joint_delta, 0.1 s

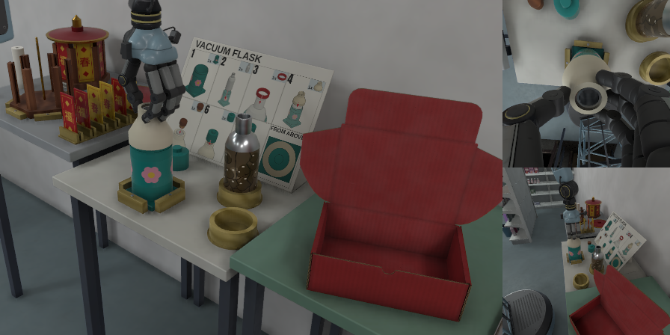R joints -6 53 -18 117 51 18 55, 607 -85 185, 0 0 -100, -33 -95 0, 46, tips 0 -33 176, 30 22 177, 0 37 178, -30 21 176. Torso joints 784. Camera -378 -563 622, 86 21 -47, 27 -96 6

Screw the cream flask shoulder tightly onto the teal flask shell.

R460516451498590531691485t500519495i500495498m500480496r500496499
